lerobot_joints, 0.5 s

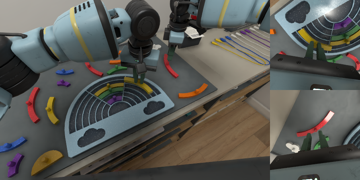R joints 133 23 -114 64 -70 80 -38, 642 -203 75, 1 0 -100, -96 28 -1, 24. L joints 117 4 -82 81 87 -97 -121, 501 -48 82, 0 0 -100, 31 95 0, 11. Torso joints 386. Base. Head -5 53. Camera 196 -6 421, 60 -5 -79, -9 -100 0
{"right_j1.pos": 133.1, "right_j2.pos": 23.2, "right_j3.pos": -114.1, "right_j4.pos": 63.7, "right_j5.pos": -70.0, "right_j6.pos": 79.9, "right_j7.pos": -38.0, "right_grip.pos": 22, "left_j1.pos": 117.2, "left_j2.pos": 3.6, "left_j3.pos": -82.4, "left_j4.pos": 80.7, "left_j5.pos": 87.5, "left_j6.pos": -96.9, "left_j7.pos": -121.1, "left_grip.pos": 10, "t1.pos": 385.9, "forward.pos": 0.0, "left.pos": 0.0, "turn_left.pos": 0.0, "pan.pos": -4.9, "tilt.pos": 52.6}

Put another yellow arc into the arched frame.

{"right_j1.pos": 130.3, "right_j2.pos": 23.9, "right_j3.pos": -114.5, "right_j4.pos": 65.3, "right_j5.pos": -71.5, "right_j6.pos": 76.6, "right_j7.pos": -36.8, "right_grip.pos": 22, "left_j1.pos": 114.4, "left_j2.pos": 4.0, "left_j3.pos": -83.9, "left_j4.pos": 81.7, "left_j5.pos": 85.1, "left_j6.pos": -94.9, "left_j7.pos": -120.5, "left_grip.pos": 0, "t1.pos": 385.9, "forward.pos": 0.0, "left.pos": -0.2, "turn_left.pos": 0.0, "pan.pos": -4.9, "tilt.pos": 52.6}
